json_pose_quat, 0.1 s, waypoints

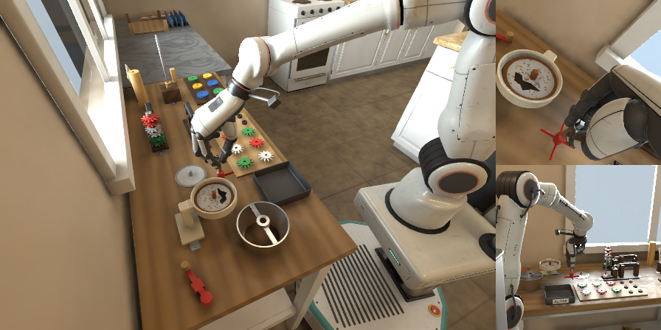R 613 -197 947, 0 0 -100, 98 21 0, 2, tips 21 54 176, 34 77 179, 9 77 177, -14 61 79, -31 60 72. Camera 623 316 1414, -13 -71 -70, -98 19 -1
{"arm": {"position": [0.613, -0.197, 0.947], "rotation": [0.000, -0.629, -0.778, 0.002], "gripper": 0.002, "thumb": [0.021, 0.054, 0.176], "index": [0.034, 0.077, 0.179], "middle": [0.009, 0.077, 0.177], "ring": [-0.014, 0.061, 0.079], "little": [-0.031, 0.060, 0.072]}}

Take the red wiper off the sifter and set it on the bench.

{"arm": {"rotation": [0.001, -0.630, -0.777, -0.001], "gripper": 0.000, "thumb": [0.022, 0.063, 0.174], "index": [0.033, 0.070, 0.176], "middle": [0.008, 0.073, 0.176], "ring": [-0.015, 0.061, 0.079], "little": [-0.030, 0.059, 0.072]}}
